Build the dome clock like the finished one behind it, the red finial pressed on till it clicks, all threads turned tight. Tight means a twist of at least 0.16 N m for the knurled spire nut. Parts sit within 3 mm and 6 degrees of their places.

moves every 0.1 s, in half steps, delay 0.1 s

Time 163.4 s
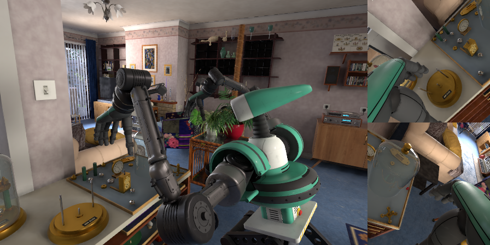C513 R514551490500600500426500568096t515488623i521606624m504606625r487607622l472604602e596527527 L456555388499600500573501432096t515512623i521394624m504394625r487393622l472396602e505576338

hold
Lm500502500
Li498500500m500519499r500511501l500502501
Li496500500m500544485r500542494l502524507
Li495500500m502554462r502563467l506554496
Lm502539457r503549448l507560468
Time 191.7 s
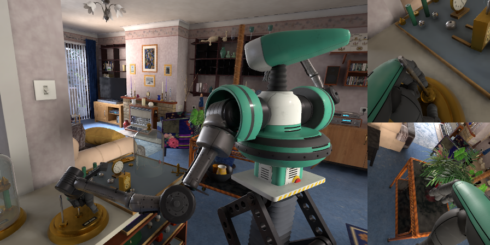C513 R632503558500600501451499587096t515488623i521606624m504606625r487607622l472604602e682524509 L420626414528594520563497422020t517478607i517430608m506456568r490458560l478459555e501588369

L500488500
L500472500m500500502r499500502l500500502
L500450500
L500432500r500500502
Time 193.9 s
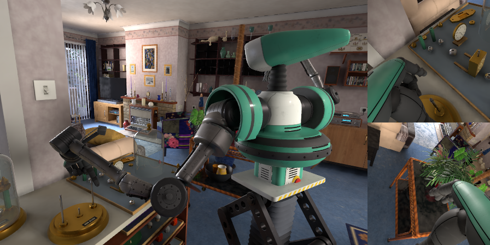C513 R632503558500600501451499587096t515488623i521606624m504606625r487607622l472604602e682524509 L420595414528594520563497422070t515512623i515397625m506457574r490460566l479461560e494582366

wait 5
Le499504508
Le499516525
Le496522537
Le495522539
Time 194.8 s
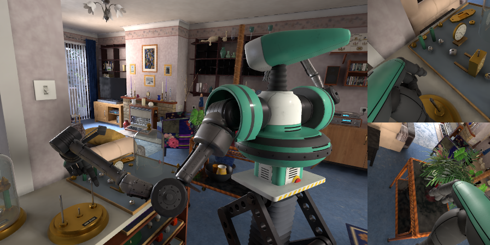C513 R632503558500600501451499587096t515488623i521606624m504606625r487607622l472604602e682524508 L420595414528594520563497422070t515512623i515397625m506457574r490460566l479461560e494583368

hold
hold
hold
hold
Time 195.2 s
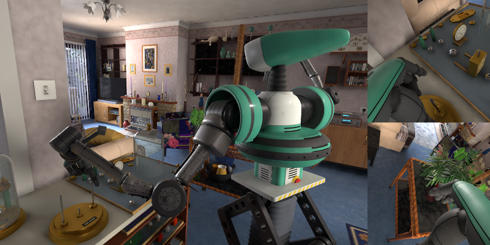C513 R632503558500600501451499587096t515488623i521606624m504606625r487607622l472604602e682524509 L420595414528594520563497422070t515512623i515397625m506457574r490460566l479461560e494586373

hold
hold
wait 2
L508472507499500504500t500493502i500502501
L521444519496498505500t500487502i500508501e498488482
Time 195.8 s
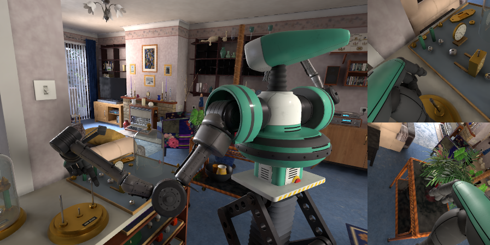C513 R632503558500600501451499587096t515488623i521606624m504606625r487607622l472604602e682524509 L420594414528594519563497422070t515512623i515397625m506457574r490460566l479461560e494586373

L539434537494496509500t500484501i500512501e504490480
L554436553494494509500i500512500e509492478
L565446564494494509500t500491499i500510499e511492477
L570458568494494509500t500489500i500510500e508498486
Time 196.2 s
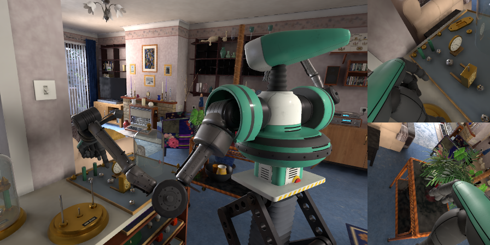C513 R632503558500600501451499587096t515488623i521606624m504606625r487607622l472604602e682524509 L430581423521596516566498425046t515495624i515411626m506457574r490460566l479461560e495584369

L571468571494494509500t500487500i500512500
L572474573495496507500t500488500i500512500
L573474576495498507500t500491500i500512500
L573476576495500507500t500492500i500505500
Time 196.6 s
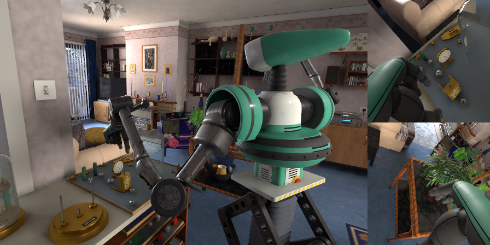C513 R632503558500600501451499587096t515488623i521606624m504606625r487607622l472604602e682524509 L445574439515598512568499427025t515481624i515426625m506457574r490460566l479461560e495584368

L571476577495500507500t500498500i500505500
L571478577496502505500t500497500
L570480579498504506500t500498499i500505499
L570480579498504506500t500499500i500501500
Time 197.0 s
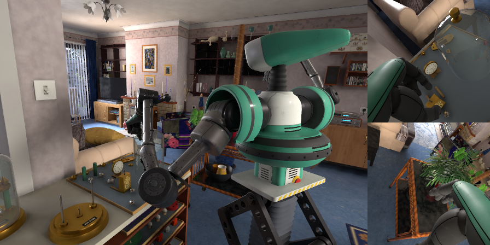C513 R632503558500600501451499587096t515488623i521606624m504606625r487607622l472604602e682524509 L461569456510599508568499426017t515476624i515432625m506457574r490460566l479461560e487579371

L569482581499504504500t500498500i500503500
L568486580499504504500t500494499i500506499m500500498r500500498l500500498
L562494573499504504500t500499500i500499500m500500501r500500501l501500500
L552500565499502502500t500502500m500500501r500500501l500500501
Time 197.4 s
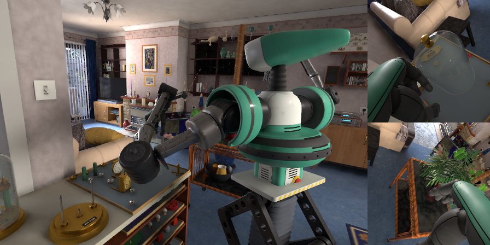C513 R632503558500600501451499587096t515488623i521606624m504606625r487607622l472604602e682524509 L476567473506600505566500425010t515471624i516436625m506457573r490460565l479461559e473563378

L550510565499502502500l500500501
L556526571499502502500i499499500
L558546572499502504500
L553566563499502504500
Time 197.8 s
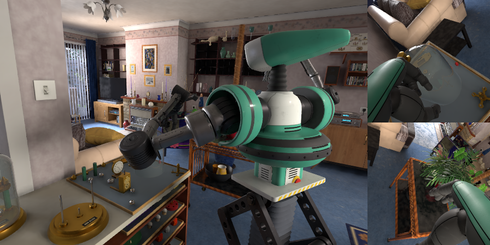C513 R632503558500600501451499587096t515488623i521606624m504606625r487607622l472604602e682524509 L487571487504600503565500424015t515474624i515433625m506457574r490460566l479461560e467561396

L541580550499502504500
L529590535
L521592523499500502500
L513588516
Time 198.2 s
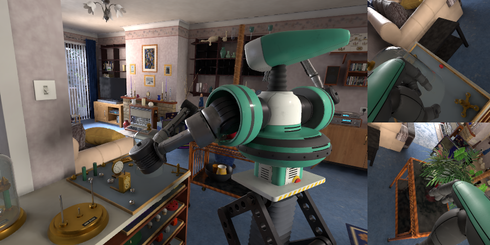C513 R632503558500600501451499587096t515488623i521606624m504606625r487607622l472604602e682524509 L495589498502600502564500423015t515474624i515433625m506457574r490460566l479461560e472571407

L508580512
L506574507
L505564504499500502500
L503552503
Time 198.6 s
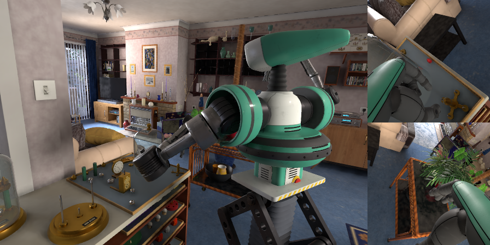C513 R632503558500600501451499587096t515488623i521606624m504606625r487607622l472604602e682524509 L497606500501600501564500423015t515474624i515433625m506457574r490460566l479461560e476576405

L502534501
hold
L498502499
hold
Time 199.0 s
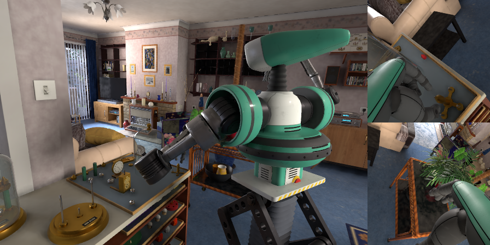C513 R632503558500600501451499587096t515488623i521606624m504606625r487607622l472604602e682524509 L497612500501600501564500423015t515474624i515433625m506457574r490460566l479461560e477578404

hold
L500516500
L499532502
L500538500
L498536499t500498500i500502500
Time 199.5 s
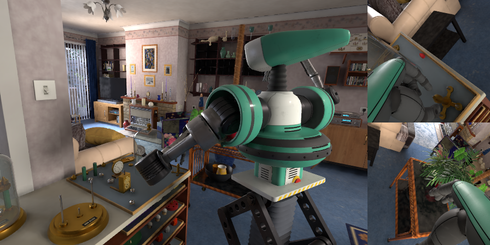C513 R632503558500600501451499587096t515488623i521606624m504606625r487607622l472604602e682524509 L497615501501600501564500423015t515474624i515433625m506457574r490460566l479461560e478579403

L498528499t500496500i500504500
L500518500t500496500i500504500
Lt500496500i501505500
Lt500497500i501505500
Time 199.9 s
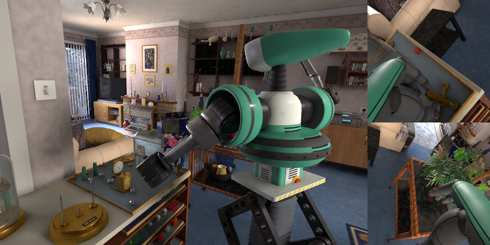C513 R632503558500600501451499587096t515488623i521606624m504606625r487607622l472604602e682524509 L497622501501600501564500423010t515471624i515436625m506457574r490460566l479461560e479581402

L500500500t500497500i501505500
Lt500497500i500503500
Lt500497500i500499500
Lt500496499i500506498m500500499r500500499
Lt501490497i502513496m500500497r500500497l501500497
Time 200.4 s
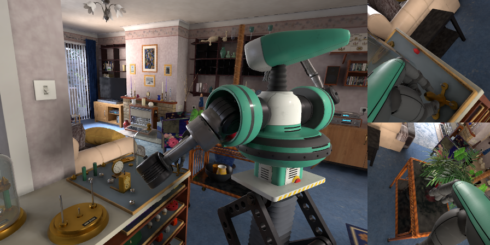C513 R632503558500600501451499587096t515488623i521606624m504606625r487607622l472604602e682524509 L497622501501600501564500423005t515468624i516439626m506457574r490460566l479461560e479581402

Lt501485494i503518493
Lt501485495m500500497r500500497
L500498500t501484495m500500497r500500497l501500497
Lm500500497
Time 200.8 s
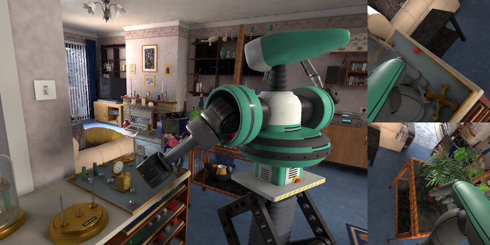C513 R632503558500600501451499587096t515488623i521606624m504606625r487607622l472604602e682524509 L497622501501600501564500423003t515467624i516442625m506456571r490460563l479461557e479581402

Lm500500497r500500497l500500498
Lm500500497r500500497l500500498
hold
Lm500500497r500499498l500499498
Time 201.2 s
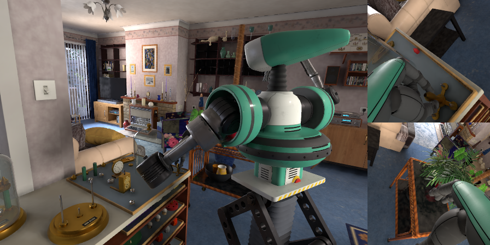C513 R632503558500600501451499587096t515488623i521606624m504606625r487607622l472604602e682524509 L497622501501600501564500423003t515467624i516442625m507456567r490460560l479461554e479581402

hold
hold
Lm500499498r500499499l500499499
L501496498
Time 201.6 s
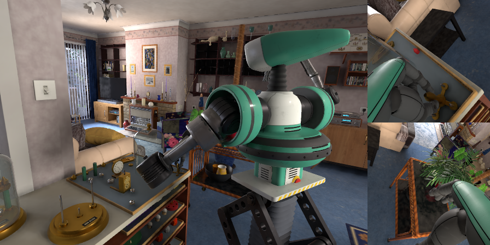C513 R632503558500600501451499587096t515488623i521606624m504606625r487607622l472604602e682524509 L497622501501600501564500423003t515467624i516442625m507456565r490459558l479460552e479581402

L501488498
L500480500i502516495r499499499l500499499
L500470500
L500466500
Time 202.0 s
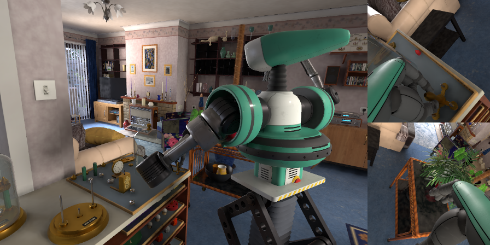C513 R632503558500600501451499587096t515488623i521606624m504606625r487607622l472604602e682524509 L497619501501600501564500423004t515467624i516441625m507455563r490458556l478459551e479580402

L500476500
hold
hold
hold
L498476499502498501500
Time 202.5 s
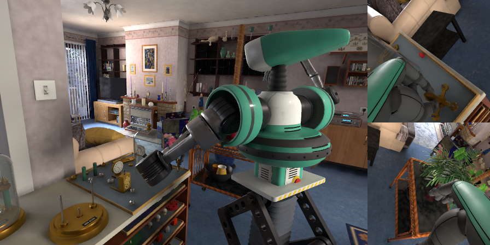C513 R632503558500600501451499587096t515488623i521606624m504606625r487607622l472604602e682524509 L497615501501600501564500423004t515467624i516442626m507455563r490458556l478458551e478579403

L497450497502496501500
L495426492500492500500
L490412487500490500500
L488400482500490500500
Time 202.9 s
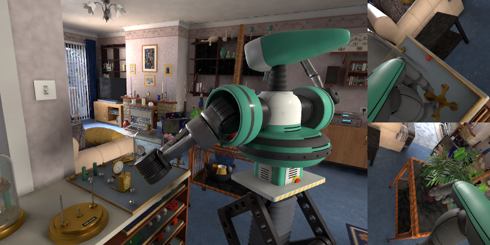C513 R632503558500600501451499587096t515488623i521606624m504606625r487607622l472604602e682524509 L496606500500600502567501426004t515467624i516442626m507455563r490458556l478458551e477578405

L483398476500488500500
L477400470500488500500
L471402465500488500500e471452504
L465406458500490500500e456426485
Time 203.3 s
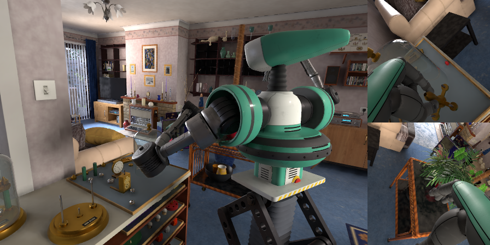C513 R632503558500600501451499587096t515488623i521606624m504606625r487607622l472604602e682524509 L493584495500600503573502431004t515467624i516442626m507455563r490458556l478458551e474573408

L461412452500490500500e453408467
L455420444500490500500e460402444
L450424440500490500500e470398422
L446434434500492500500e488402405
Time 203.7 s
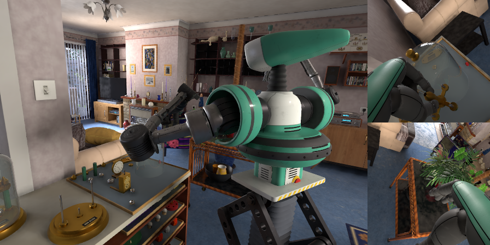C513 R632503558500600501451499587096t515488623i521606624m504606625r487607622l472604602e682524509 L484566485499600503578503437004t515467624i516441626m507455563r490458556l478458551e465555401

L441442430500494500500e505412388
L438452427500494500500
L437458424500494500500
L436466421e585370366
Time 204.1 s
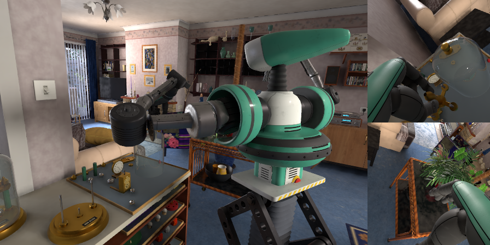C513 R632503558500600501451499587096t515488623i521606624m504606625r487607622l472604602e682524509 L472554470499600503581503442004t515467624i516441626m507455563r490458556l478458551e466534377

L434472421500496500500e595404389
L431484417502494501500e593442410
L429494417e584468428
L427502418500496500500
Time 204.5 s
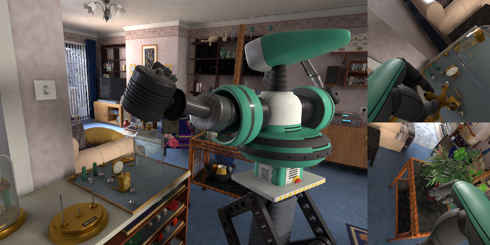C513 R632503558500600501451499587096t515488623i521606624m504606625r487607622l472604602e682524509 L458548452499600503583503444004t515467624i516441626m507455563r490458556l478458551e485512352

L429510419500496500500
L430518421499496502500
L433526424499496502500
L435536425
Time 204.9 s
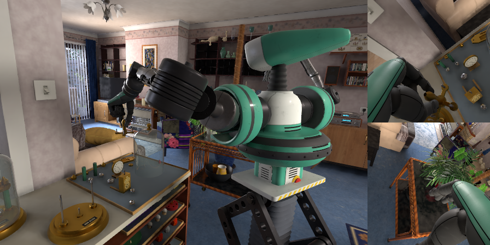C513 R632503558500600501451499587096t515488623i521606624m504606625r487607622l472604602e683524508 L443551435499600504584503446004t515467624i516441626m507455563r490458556l478458551e499510342

L436544428499498502500
L440554434499496502500
L443562437
L449570444500498500500
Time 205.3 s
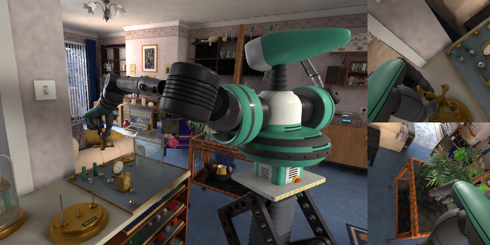C513 R632503558500600501451499587096t515488623i521606624m504606625r487607622l472604602e683524508 L429560419498600504586504448004t515467624i516441626m507455563r490458556l478458551e505512339

L455576450500496500500
L460584459e487520501
L466588465499498502500e483512506
L472590472e479504511
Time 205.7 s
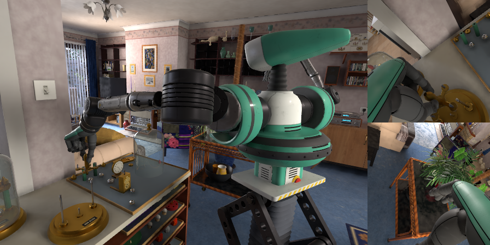C513 R632503558500600501451499587096t515488623i521606624m504606625r487607622l472604602e683524508 L419577408499600504587503450004t515467624i516441626m507455563r490458556l478458551e503515338

L480590479499498502500
L486584486
L491572490
L496550494
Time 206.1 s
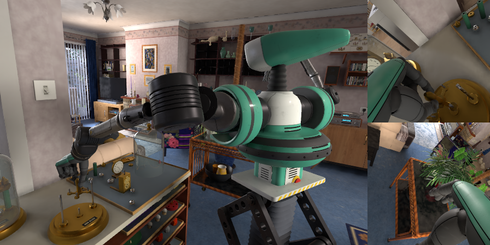C513 R632503558500600501451499587096t515488623i521606624m504606625r487607622l472604602e682524509 L414597403498600504587504451004t515467624i516441626m507455563r490458556l478458551e497517341

L499530497500498500500
L501512498
hold
hold
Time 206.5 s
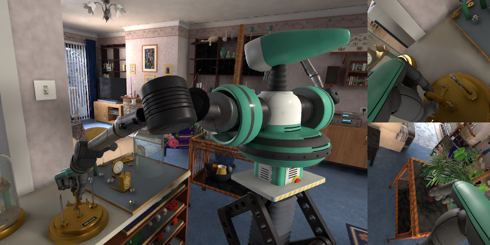C513 R632503558500600501451499587096t515488623i521606624m504606625r487607622l472604602e682524509 L413605402498600505588504452004t515467624i516441626m507455563r490458556l478458551e495518343

hold
L501504498
L501510498502498501500
L503512499
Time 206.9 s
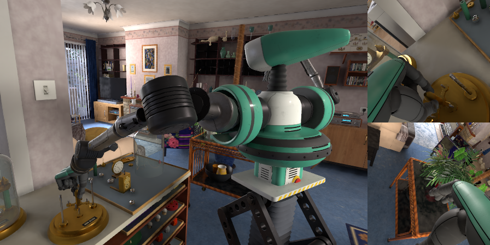C513 R632503558500600501451499587096t515488623i521606624m504606625r487607622l472604602e682524509 L413605402498600504588504452004t515467624i516441626m507455563r490458556l478458551e495518343

L503510499t503484495i503517493r500499499
L503508499
L501508498
L500508500
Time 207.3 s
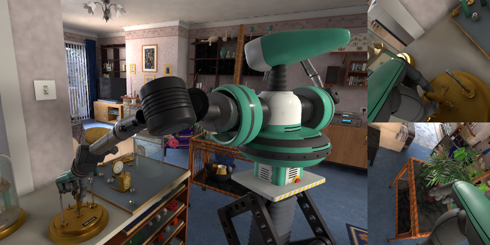C513 R632503558500600501451499587096t515488623i521606624m504606625r487607622l472604602e682524509 L414608402497600505588505453004t516467624i516442625m507455563r490457556l478458551e494519343

L500506500
L500502500
hold
hold
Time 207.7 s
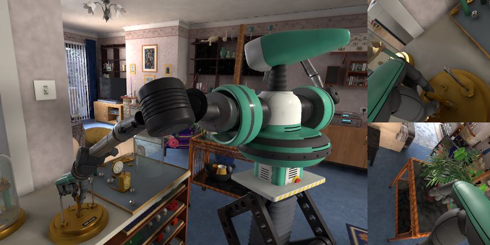C513 R632503558500600501451499587096t515488623i521606624m504606625r487607622l472604602e682524509 L414610402497600505588505453004t516467624i516442625m507455563r490457556l478458550e493519343

L500510500
L500522500
L500522500
L499516502t501487496i502512496
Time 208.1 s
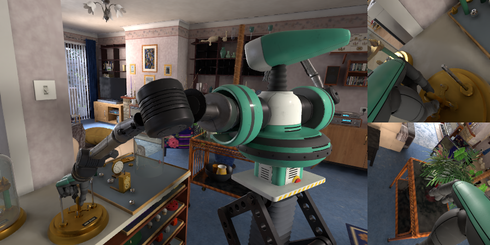C513 R632503558500600501451499587096t515488623i521606624m504606625r487607622l472604602e682524509 L414612402497600505588505453004t516467624i516442625m507455563r490457556l478458550e492520344

L500510500t500496499i500504499
L500504500t500501500i500499500
Lt500501500i500499500
Lt500502500i500499500
